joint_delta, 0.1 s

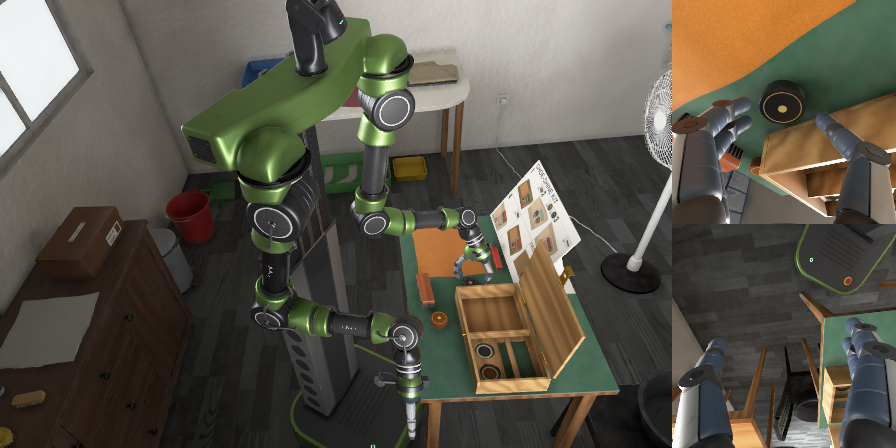R joints -15 -21 116 -39 -85 -105, 352 -219 949, 0 0 -100, -50 87 0, 126, tips 0 -75 146, 12 74 147, -12 74 147. L joints 49 -16 91 43 -61 118, 314 360 824, -1 -21 -98, 100 -2 0, 71, tips 0 45 146, 12 -43 147, -12 -43 147. Torso joints 799. Base. Camera 617 -752 2151, -45 58 -67, 84 53 -11

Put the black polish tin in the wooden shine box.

Ri500500500m500500500 L495511455512528476491t500495500i500505500m500505500 B500500500
